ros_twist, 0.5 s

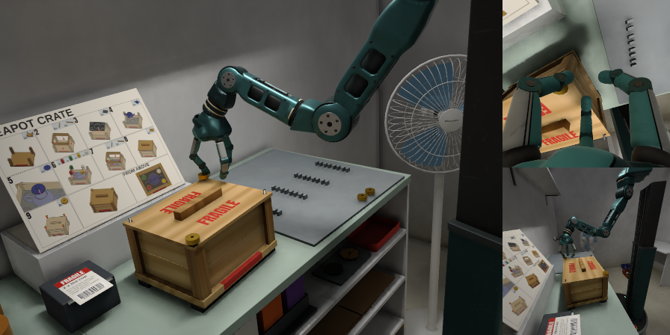R 499 281 180, 1 0 -100, -59 -81 0, 43, tips 0 -30 152, 25 15 152, -27 15 153. Base. Camera -506 752 619, 81 -46 -37, -53 -84 -11

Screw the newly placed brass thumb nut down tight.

twist: {linear: {x: -0.052, y: 0.036, z: -0.002}, angular: {x: 0.00, y: 0.00, z: 0.00}}
gripper: {position: 0.043}
thumb: {thumb_x: 0.000, thumb_y: -0.007, thumb_z: 0.001}
index: {index_x: 0.000, index_y: 0.000, index_z: 0.000}
middle: {middle_x: 0.000, middle_y: 0.000, middle_z: 0.000}
cmd_vel: {linear: {x: 0.000, y: 0.000}, angular: {z: 0.000}}
